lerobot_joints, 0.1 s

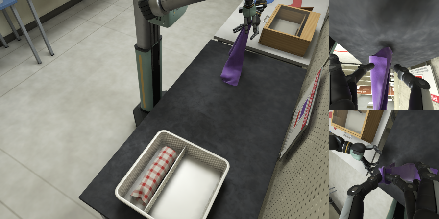R joints 117 -3 -108 89 -42 17 -103, 498 233 356, 9 47 -88, 47 -80 -38, 2, tips 0 -12 144, 23 78 145, 0 8 144, -23 77 145. L joints 98 70 -126 85 -45 48 -66, 493 365 172, 0 -71 -70, 100 0 0, 44, tips 0 32 145, 23 -101 131, 0 -30 147, -23 -103 129. Torso joints 824. Base. Camera 756 -1247 1147, -33 56 -76, 86 51 0
{"right_j1.pos": 116.9, "right_j2.pos": -2.8, "right_j3.pos": -107.5, "right_j4.pos": 89.0, "right_j5.pos": -41.9, "right_j6.pos": 17.4, "right_j7.pos": -103.1, "right_grip.pos": 2, "right_thumb_x.pos": 0.0, "right_thumb_y.pos": -12.2, "right_thumb_z.pos": 143.6, "right_index_x.pos": 23.0, "right_index_y.pos": 77.9, "right_index_z.pos": 145.1, "right_middle_x.pos": 0.0, "right_middle_y.pos": 7.7, "right_middle_z.pos": 144.3, "right_ring_x.pos": -23.0, "right_ring_y.pos": 77.5, "right_ring_z.pos": 145.2, "left_j1.pos": 97.8, "left_j2.pos": 70.1, "left_j3.pos": -125.5, "left_j4.pos": 85.1, "left_j5.pos": -45.0, "left_j6.pos": 48.0, "left_j7.pos": -66.2, "left_grip.pos": 35, "left_thumb_x.pos": 0.0, "left_thumb_y.pos": 31.9, "left_thumb_z.pos": 145.0, "left_index_x.pos": 23.0, "left_index_y.pos": -101.2, "left_index_z.pos": 130.5, "left_middle_x.pos": 0.0, "left_middle_y.pos": -30.2, "left_middle_z.pos": 146.5, "left_ring_x.pos": -23.0, "left_ring_y.pos": -102.7, "left_ring_z.pos": 129.0, "t1.pos": 824.5, "forward.pos": 0.0, "left.pos": 0.0, "turn_left.pos": 0.0}

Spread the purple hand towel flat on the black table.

{"right_j1.pos": 118.3, "right_j2.pos": -3.3, "right_j3.pos": -109.2, "right_j4.pos": 89.1, "right_j5.pos": -40.1, "right_j6.pos": 18.3, "right_j7.pos": -110.5, "right_grip.pos": 0, "right_thumb_x.pos": 0.0, "right_thumb_y.pos": -2.3, "right_thumb_z.pos": 139.5, "right_index_x.pos": 23.0, "right_index_y.pos": 77.8, "right_index_z.pos": 145.1, "right_middle_x.pos": 0.0, "right_middle_y.pos": -6.4, "right_middle_z.pos": 137.6, "right_ring_x.pos": -23.0, "right_ring_y.pos": 77.4, "right_ring_z.pos": 145.2, "left_j1.pos": 97.8, "left_j2.pos": 70.1, "left_j3.pos": -125.5, "left_j4.pos": 85.1, "left_j5.pos": -45.0, "left_j6.pos": 48.0, "left_j7.pos": -66.2, "left_grip.pos": 36, "left_thumb_x.pos": 0.0, "left_thumb_y.pos": 32.4, "left_thumb_z.pos": 145.1, "left_index_x.pos": 23.0, "left_index_y.pos": -102.9, "left_index_z.pos": 129.5, "left_middle_x.pos": 0.0, "left_middle_y.pos": -30.0, "left_middle_z.pos": 146.5, "left_ring_x.pos": -23.0, "left_ring_y.pos": -103.3, "left_ring_z.pos": 129.2, "t1.pos": 824.5, "forward.pos": 0.0, "left.pos": 0.0, "turn_left.pos": 0.0}
